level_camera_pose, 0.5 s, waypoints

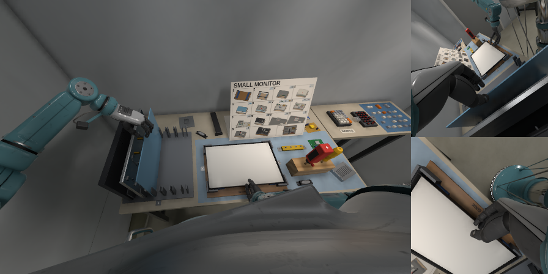R 204 663 207, -8 44 89, 3 90 -44, 12, tips 15 33 125, 21 60 125, 5 60 125. L -253 458 341, 0 100 0, -100 0 -9, 20, tips 15 -29 124, 21 -64 125, 4 -65 125. Base. Head -16 54. Camera 714, 0 81 58, 100 0 0
R551666302492544589503590456012t500500500i500500500m500500500 L437615335500600500400500491020t500500500i500500500m500500500 B500500500 E500500

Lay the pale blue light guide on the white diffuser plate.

R551666302492544589503590456013i501501501m499502501 L437625335m500499500
